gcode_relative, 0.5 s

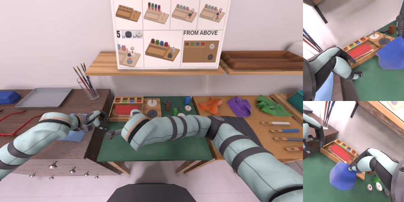R 406 84 166, 10 24 -97, 100 -1 10, 0, tips 13 38 105, 13 50 106, 5 38 55. L 426 220 125, 0 -38 -93, -100 -1 0, 20, tips 13 -17 104, 13 -61 106, 5 -37 62. Base. Head 0 37. Camera 179 2 567, 66 0 -75, 0 -100 0

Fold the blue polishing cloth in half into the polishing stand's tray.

T1 G91 G1 X-14.1 Y-40.6 Z-27.1 A2.5 B3.0 C0.8 S0.0
T2 G91 G1 X-3.2 Y-33.5 Z-4.9 A0.0 B0.0 C0.0 S19.6
